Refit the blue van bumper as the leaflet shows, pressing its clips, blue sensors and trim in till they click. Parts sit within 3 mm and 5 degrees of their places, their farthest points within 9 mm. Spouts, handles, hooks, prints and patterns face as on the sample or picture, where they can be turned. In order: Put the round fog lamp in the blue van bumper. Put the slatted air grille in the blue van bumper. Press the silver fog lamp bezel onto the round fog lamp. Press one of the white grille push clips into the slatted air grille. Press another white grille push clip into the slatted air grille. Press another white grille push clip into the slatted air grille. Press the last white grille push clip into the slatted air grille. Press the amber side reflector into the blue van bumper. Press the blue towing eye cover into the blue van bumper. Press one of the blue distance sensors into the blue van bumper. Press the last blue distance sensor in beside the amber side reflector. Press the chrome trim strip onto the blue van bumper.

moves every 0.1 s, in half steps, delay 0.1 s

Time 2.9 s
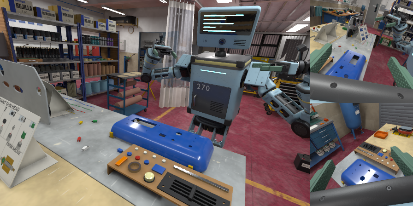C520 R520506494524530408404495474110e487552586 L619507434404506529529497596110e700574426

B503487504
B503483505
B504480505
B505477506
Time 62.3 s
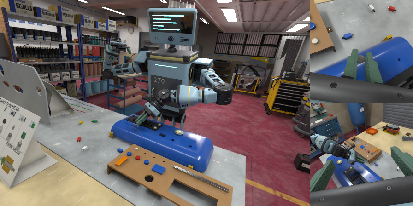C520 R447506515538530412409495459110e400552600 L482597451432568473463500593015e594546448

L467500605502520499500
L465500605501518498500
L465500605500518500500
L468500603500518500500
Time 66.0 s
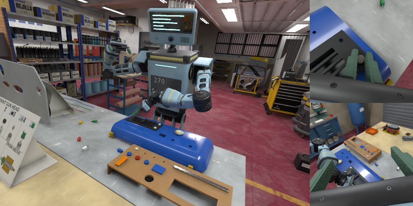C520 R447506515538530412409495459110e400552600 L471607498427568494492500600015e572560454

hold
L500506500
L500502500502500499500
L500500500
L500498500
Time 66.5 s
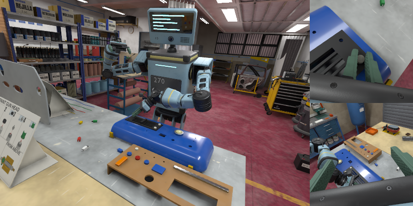C520 R447506515538530412409495459110e400552600 L471608498427568494492500600015e572560454

hold
hold
L500500500500500500516
hold
L500504500
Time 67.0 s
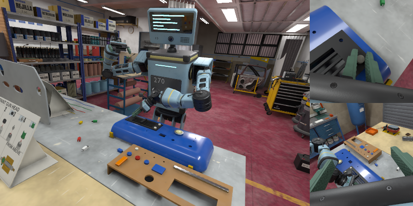C520 R447506515538530412409495459110e400552600 L471607498427568494492500600023e572559454

hold
hold
hold
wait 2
L500486500
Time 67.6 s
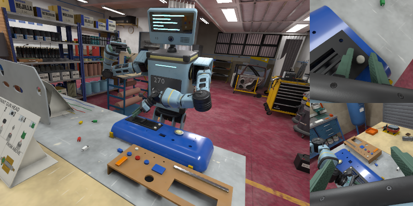C520 R447506515538530412409495459110e400552600 L471608498427568494492500600031e572559454

L502472494500500500503
L505460472500496500500
L511458445502490501500
L515476415500484500500
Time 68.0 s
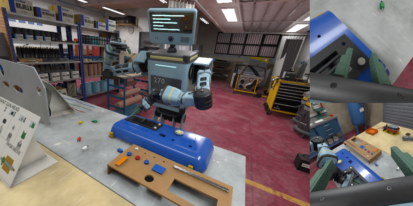C520 R447506515538530412409495459110e400552600 L471601495427568493490500599034e575553451

L518500395500478500500
L520512387500478500500
L521514385500478500504
L521512385500478500500
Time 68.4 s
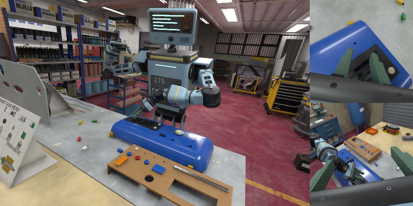C520 R447506515538530412409495459110e400552600 L475600475429568483477499597034e583551450

L521512385500476500505
L521512385500476500500
L520514387500478500500
L520512387499478502500
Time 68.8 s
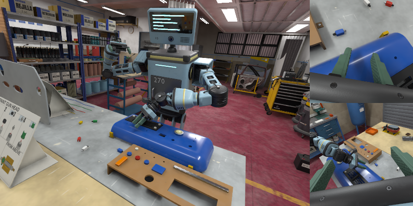C520 R447506515538530412409495459110e400552600 L479603450433568472460499592039e590549449

L522512388500478500503
L521512392498478499500
L518510403498480499500
L515510431500486500500
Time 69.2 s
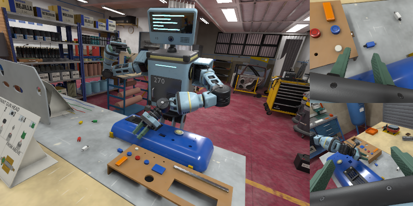C520 R447506515538530412409495459110e400552600 L483605426438568461446499584042e593549449

L510504457500492500500
L503502480500496500500
hold
hold
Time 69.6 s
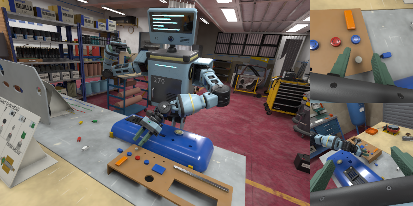C520 R447506515538530412409495459110e400552600 L485607415441568457440499580042e592549449

hold
hold
L498508499498500499497
L497518497498500499491
L497526497
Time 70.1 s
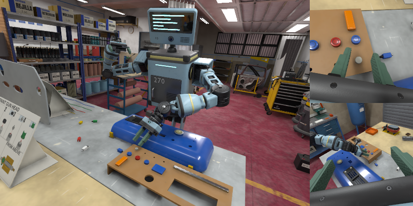C520 R447506515538530412409495459110e400552600 L485608415441568456440500580033e592550449

L496528499500498500497
L498526499
L500518500
L500510500
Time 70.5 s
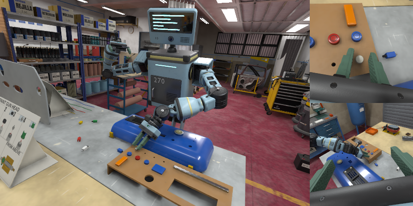C520 R447506515538530412409495459110e400552600 L484613415442568455439500579030e590552450

hold
hold
L500500500500500500470
hold
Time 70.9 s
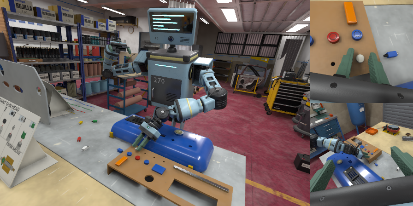C520 R447506515538530412409495459110e400552600 L484614415442568455439500579030e590553450

hold
hold
hold
hold
L500486500
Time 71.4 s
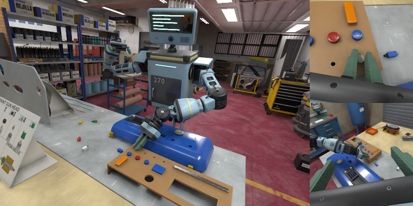C520 R447506515538530412409495459110e400552600 L484614415442568455439500579015e590553450

L500472500
L500454500
L499444504500502500500
L492434523500504500500
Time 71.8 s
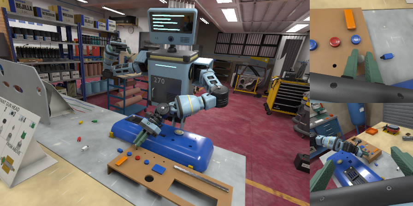C520 R447506515538530412409495459110e400552600 L484605415441568456439500580015e592548449

L482438551500508500500
L472460579500512500500
L464486600500514500500
L460500607500516500500
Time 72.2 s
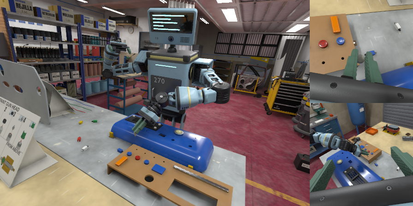C520 R447506515538530412409495459110e400552600 L479597431438568460446500584015e590545448

L460502609500516500500
L462500608500516500500
L462500610500516500500
L462500608500516500500
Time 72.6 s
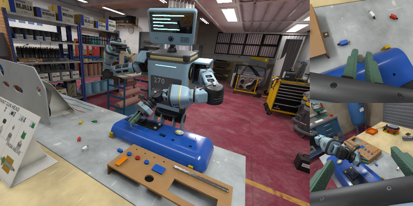C520 R447506515538530413409495459110e400552600 L472597451434568467455500589015e584547449

L462502608500516500500
L465502605502516501500
L467502599502514501500
L473506578500512500500
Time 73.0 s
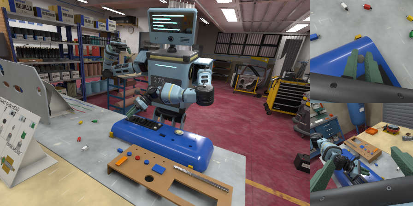C520 R447506515538530412409495459110e400552600 L464597477430568476467500594015e569551452

L481512553500508500500
L491520526500504500500
L497522512
L499514502
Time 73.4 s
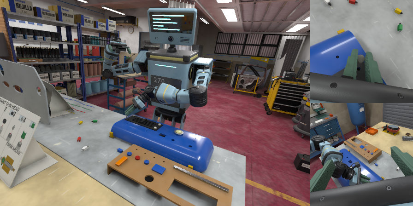C520 R447506515538530412409495459110e400552600 L461600484430568478470500595015e565553454

L500504500
hold
hold
L509500505
L516502511
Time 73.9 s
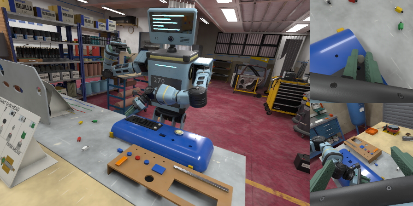C520 R447506515538530412409495459110e400552600 L461601484430568478470500596015e565554454

L516508511
L509514505
L504520501
L502524501
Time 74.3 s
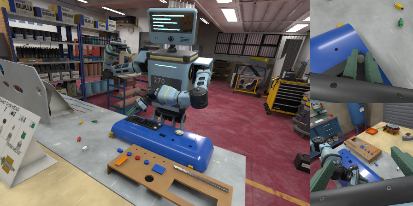C520 R447506515538530412409495459110e400552600 L464604486430568478470500596015e566556454

L500526500
L500524500
L500514500
hold
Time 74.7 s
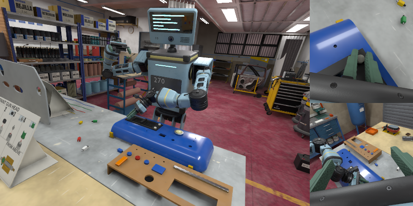C520 R447506515538530412409495459110e400552600 L464607486429567478470500596015e567559455

hold
L504522501502500494500
L506532502503500490500
L508542502505500489500
L508550502506500487500
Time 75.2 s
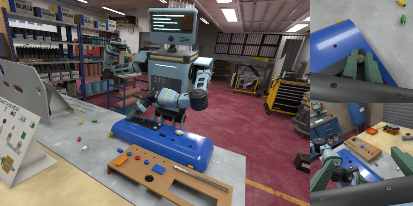C520 R448506515538530412409495459110e400552600 L464607486429567478471500596015e567559455

L508550502
hold
L506538502505500491500
L504526501504500493500
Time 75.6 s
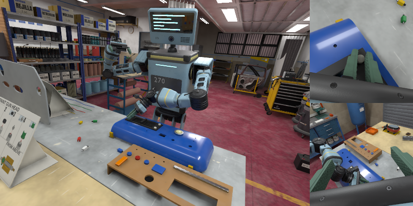C520 R448507515538530413409495459110e400552600 L464607486429567478471500596015e567559455

L502516501502500494500
L500510500501500496500
L500508500
hold
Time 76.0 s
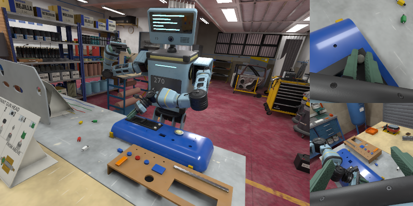C520 R447506515538530413409495459110e400552600 L464607486429567478471500596015e567559455

hold
hold
L500504500
L500502500500500500500
L500498500
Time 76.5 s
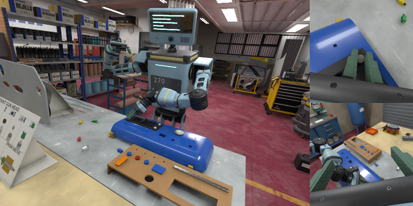C520 R447506515538530412409495459110e400552600 L464607486430568479471500596015e567558455

hold
L500496500
hold
hold
L500498500500500500516
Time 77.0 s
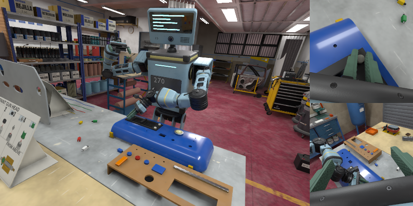C520 R447506515538530412409495459110e400552600 L464607486430568479471500596015e567558455

L500500500
hold
hold
hold
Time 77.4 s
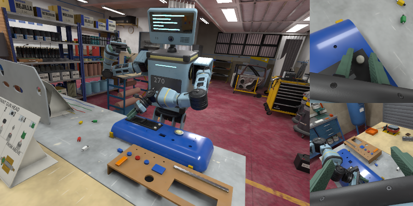C520 R447506515538530412409495459110e400552600 L464607486430568479471500596031e567558455

hold
hold
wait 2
L500488500
L501474496500500500503
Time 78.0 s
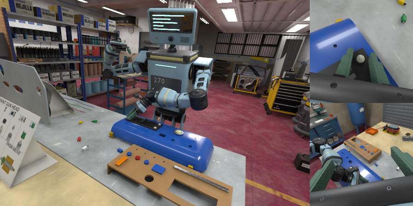C520 R447506515538530412409495459110e400552600 L464607486430568479471500596031e567558455

L501460473500494500500
L504456447500488500500
L506476417500482500500
L508500394500476500504
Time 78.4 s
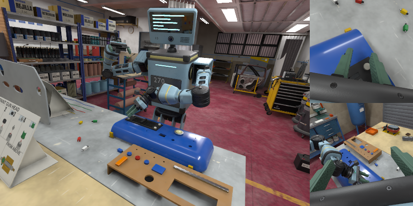C520 R447506515538530412409495459110e400552600 L465599478431568474466500594034e568553453

L508512386502474499500
L508510386502474499500
L510510387500474500500
L511510385500474500504
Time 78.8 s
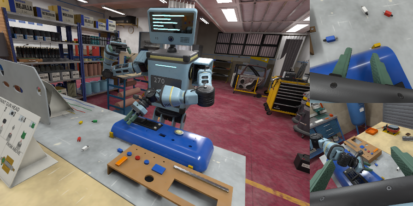C520 R447506515538530412409495459110e400552600 L466601454438569463448500586038e573551451

L510512387500474500500
L510510387500474500500
L510512387500474500500
L510510387500476500504
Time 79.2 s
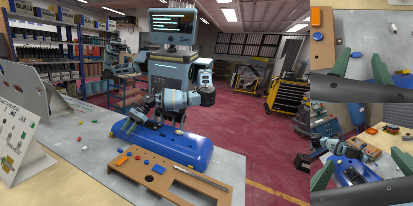C520 R447506515538530412409495459110e400552600 L468603429446569452433499574042e575551451

L510510389501476498500
L510510389498474499500
L510510395498474499500
L511510408500478500500
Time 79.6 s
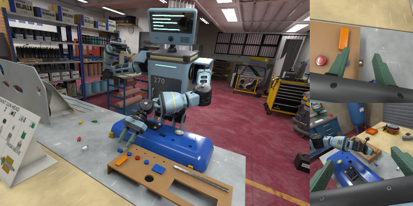C520 R447506515538530412409495459110e400552600 L470605405456569442420500560046e570551452

L506506433500486500500
L503504457500490500503
L501502482
L501500496
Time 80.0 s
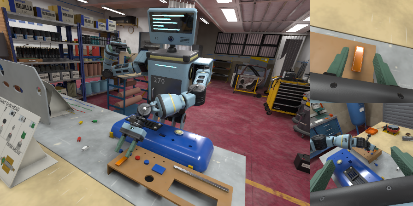C520 R447506515538530412409495459110e400552600 L471606391463569438414499551049e562551454

hold
hold
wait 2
L499508496500500500494
L496518493500500500489
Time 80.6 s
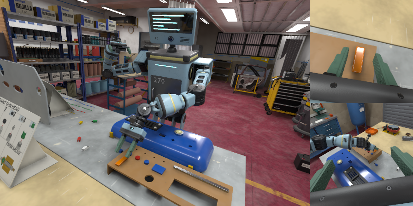C520 R447506515538530412409495459110e400552600 L471607391463569438414499551045e562552455

L495526495
L495526496500500500497
L499524498
L500518500
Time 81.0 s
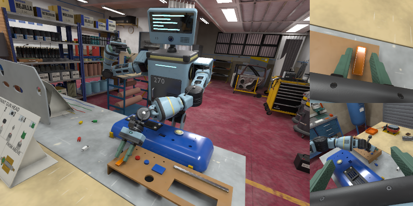C520 R447506515538530412409495459110e400552600 L470612390463569438414499551035e559554456

L500512500
L500504500
hold
L501500498500500500465
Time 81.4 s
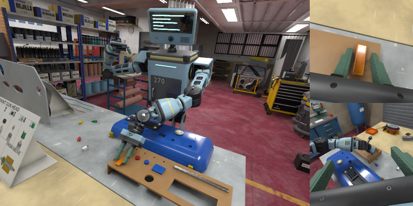C520 R447506515538530412409495459110e400552600 L470614390463569438414499551035e558555457

hold
L500500500
hold
hold
hold
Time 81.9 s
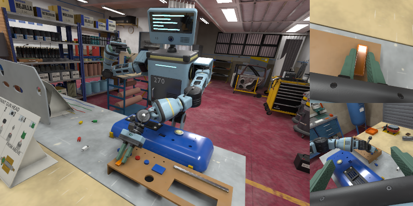C520 R447506515538530412409495459110e400552600 L470614390463569438414499551021e558555457

L500488500
L500474500
L500452500
L505442504
L531442517
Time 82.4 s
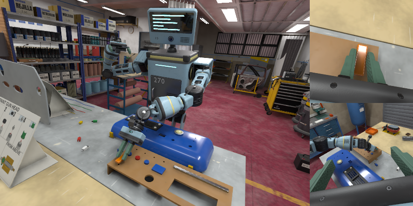C520 R447506515538530412409495459110e400552600 L471606390463569438414499551021e561551454

L562460531
L585478540
L592494544
L595502547e605492489
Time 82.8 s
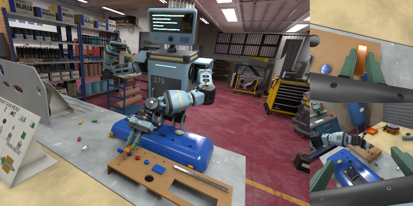C520 R447506515538530413409495459110e400552600 L482599396463569438414499551021e577548450

L595502549
L595500549
L597504549
L595504547
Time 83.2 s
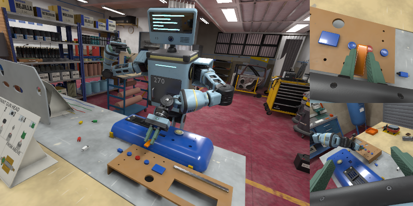C520 R447506515538530412409495459110e400552600 L502599406463569438414499551021e599547449

L595504547
L595502547
L595502549
L593502546
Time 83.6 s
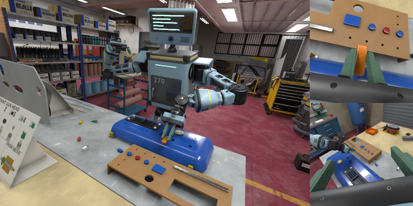C520 R447506515538530413409495459110e400552600 L523599416463569438414499551021e620546454

L593502546
L593500546
L593500546
L589502545
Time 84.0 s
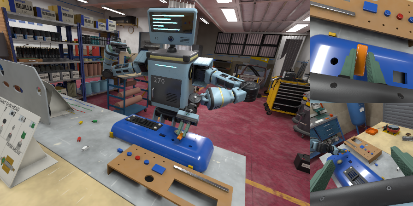C520 R447506515538530413409495459110e400552600 L543599426463569438414499551021e639543464

L582504541
L562508531
L540514521
L520520510
